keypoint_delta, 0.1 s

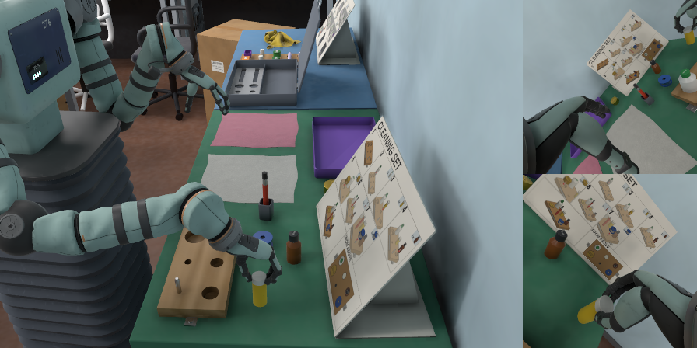R -34 660 652, 0 100 0, 100 0 -7, 22, tips 13 22 104, 20 57 105, 6 57 105. L -163 509 1095, 0 100 0, -99 0 16, 81, tips 13 10 103, 18 -89 104, 3 -90 105. Base. Camera 763, -2 54 84, 100 4 0

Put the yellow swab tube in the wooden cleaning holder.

R470484536515499500486499502t501513496i499493498m500493498 L499500500
